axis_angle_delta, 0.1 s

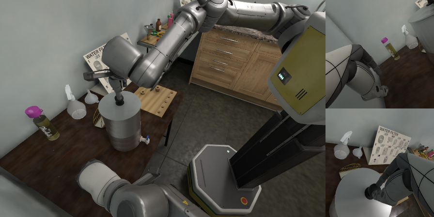R 759 9 317, -1 2 -100, 37 -93 -2, 4, tips 16 36 134, 17 65 136, 7 47 80, -11 44 71. L 780 281 224, 33 -19 -93, -80 46 -38, 16, tips 15 -28 134, 16 -74 135, 7 -46 80, -11 -44 71. Base. Camera 624 433 710, -6 -68 -73, -100 0 9

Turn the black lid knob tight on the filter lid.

right position: 0.2 0.1 0.3; rotation: -0.18 -0.14 -0.97 4.4; gripper: 0.4; thumb: 0.0 0.0 0.0; index: 0.0 0.0 0.0; middle: 0.0 0.0 0.0; ring: 0.0 0.0 0.0
left position: 0.2 0.0 -0.1; rotation: 0.47 0.82 -0.32 0.1; gripper: 1.6; thumb: 0.0 0.1 0.0; index: 0.0 0.0 0.0; middle: 0.0 0.0 0.0; ring: 0.0 0.1 -0.1
base: 0.0 0.0 0.0
